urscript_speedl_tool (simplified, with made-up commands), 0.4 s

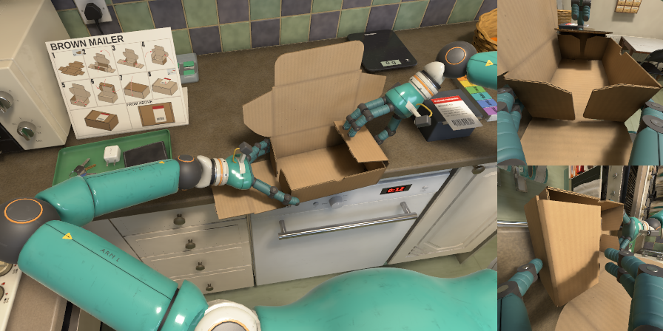R 233 572 529, -70 69 -20, -66 -73 -18, 90, tips 0 -63 145, 12 42 147, -12 44 147. L 50 627 473, 90 35 25, 26 -1 -96, 126, tips 0 89 137, 12 -89 138, -12 -85 140. Base. Camera 1617, -4 79 62, 100 5 0

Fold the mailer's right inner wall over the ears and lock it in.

right: speedl(in_tool([-0.003, -0.033, 0.018, 0.06, 0.00, 0.01]), a=5)
right: rq_move(118)
right: set_thumb([0.000, 0.043, 0.001])
right: set_index([0.000, -0.019, -0.002])
right: set_middle([0.000, -0.019, -0.002])
left: speedl(in_tool([0.000, 0.000, 0.000, 0.00, 0.00, 0.00]), a=5)
left: rq_move(0)
left: set_thumb([0.000, -0.005, 0.002])
left: set_index([0.000, 0.000, -0.003])
left: set_middle([0.000, 0.001, 0.001])
set_base([0.000, 0.000, 0.000])
